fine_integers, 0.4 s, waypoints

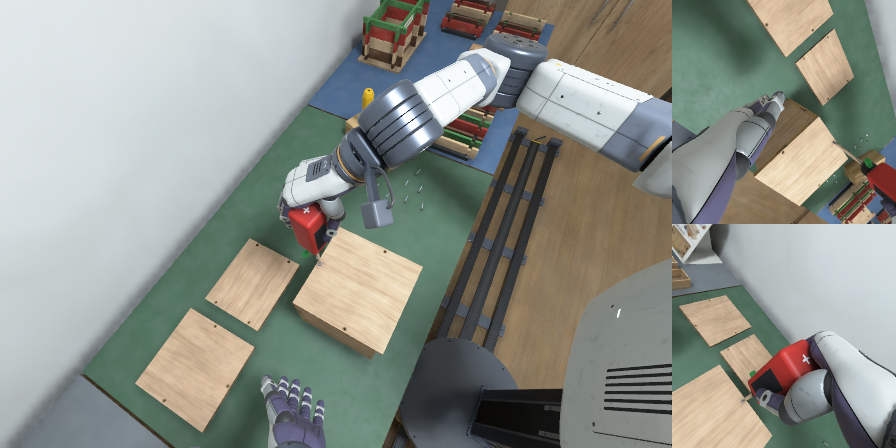R 536 -7 327, -1 8 -100, 92 40 2, 31, tips 33 25 123, 17 74 125, 3 66 123, -13 66 122, -27 68 110. L 444 160 268, 15 -95 -26, -28 -29 91, 31, tips 56 -103 74, 27 -145 95, 4 -154 102, -18 -145 97, -40 -123 85. Base. Camera 376 175 773, 26 -40 -88, -87 -49 -3
53605,-688,32749,-16924,-25868,-942,3066,3314,2480,12286,1744,7442,12531,324,6649,12332,-1251,6587,12166,-2711,6781,10956,44379,15989,26837,18413,-1611,3365,3098,5584,-10341,7427,2660,-14525,9510,428,-15354,10193,-1762,-14513,9743,-4034,-12295,8475,0,0,0

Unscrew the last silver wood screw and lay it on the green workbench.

53661,-821,31498,-16825,-25939,-636,1517,2140,6183,10770,1999,4892,11843,387,6022,12136,-1253,6583,12169,-2701,6778,10957,44588,15978,26747,18418,-1596,3344,3085,5633,-10345,7465,2705,-14482,9580,398,-15284,10259,-1756,-14511,9748,-4040,-12351,8419,2,-10,-1
